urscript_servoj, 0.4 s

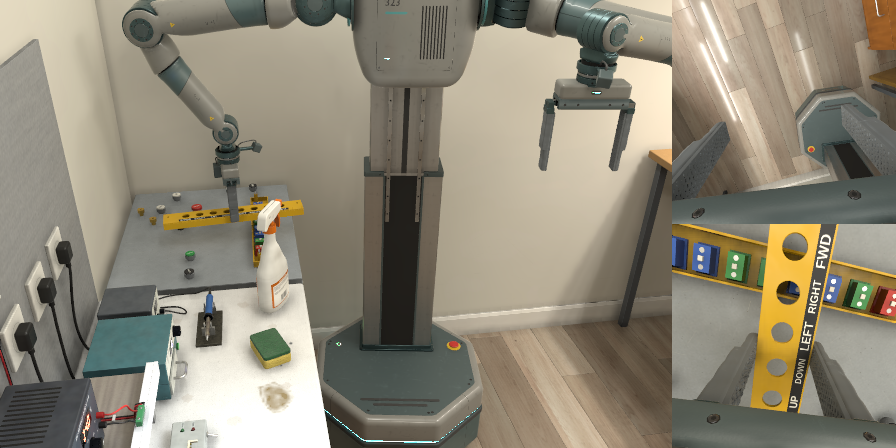R joints 5 87 -102 122 -13 -35 -3, 30 -504 81, 0 0 -100, 97 25 0, 58. L joints 74 57 -66 122 88 -103 63, 501 304 443, 0 0 -100, 0 -100 0, 128. Torso joints 930. Base. Camera 1694 -130 948, -88 -4 -48, -4 100 -1
servoj([0.0859, 1.5266, -1.7839, 2.1268, -0.2202, -0.6113, -0.0591]) # right
rq_move(140) # right
servoj([1.2912, 0.9958, -1.1563, 2.1339, 1.5368, -1.8004, 1.1027]) # left
rq_move(0) # left
set_torso([0.930])
set_base([0.000, 0.000, 0.0000])

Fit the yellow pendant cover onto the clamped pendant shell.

servoj([0.0852, 1.5178, -1.8122, 2.1332, -0.2638, -0.6331, -0.6838]) # right
rq_move(161) # right
set_base([0.000, 0.000, -0.0002])
